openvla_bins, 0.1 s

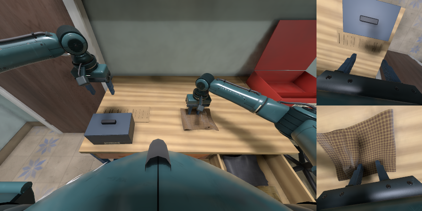R 199 38 633, 0 66 75, -100 1 0, 37. L -239 -60 482, 0 58 82, -100 0 0, 73. Base. Head 0 49. Camera 1297, 0 -66 -75

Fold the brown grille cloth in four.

129 128 128 128 128 128 93 128 128 128 128 128 128 170 128 128 128 128 128
